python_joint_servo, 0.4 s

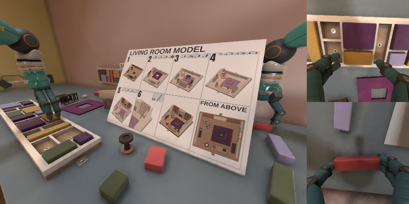R joints 110 80 -124 88 110 -53 -41, 496 -432 26, 1 -1 -100, 48 88 -1, 95, tips 0 -59 145, 12 53 147, -12 53 147. L joints 101 55 -98 56 -71 72 68, 626 321 59, 1 -1 -100, 66 76 0, 79, tips 0 49 145, 12 -47 146, -12 -47 146. Torso joints 446. Base. Camera 197 -14 229, 93 -14 -33, -15 -99 0
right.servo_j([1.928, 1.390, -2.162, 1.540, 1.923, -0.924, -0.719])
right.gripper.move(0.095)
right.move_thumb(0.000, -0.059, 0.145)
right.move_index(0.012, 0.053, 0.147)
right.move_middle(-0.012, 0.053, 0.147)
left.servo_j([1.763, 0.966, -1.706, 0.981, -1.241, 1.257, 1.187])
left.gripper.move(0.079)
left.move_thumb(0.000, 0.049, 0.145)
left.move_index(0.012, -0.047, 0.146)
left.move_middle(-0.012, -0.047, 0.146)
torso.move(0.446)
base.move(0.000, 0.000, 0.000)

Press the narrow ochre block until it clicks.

right.gripper.move(0.080)
right.move_thumb(0.000, -0.041, 0.146)
right.move_index(0.012, 0.039, 0.147)
right.move_middle(-0.012, 0.040, 0.147)
left.servo_j([1.759, 0.963, -1.706, 0.978, -1.242, 1.253, 1.186])
left.gripper.move(0.052)
left.move_thumb(0.000, 0.034, 0.145)
left.move_index(0.012, -0.032, 0.146)
left.move_middle(-0.012, -0.033, 0.146)
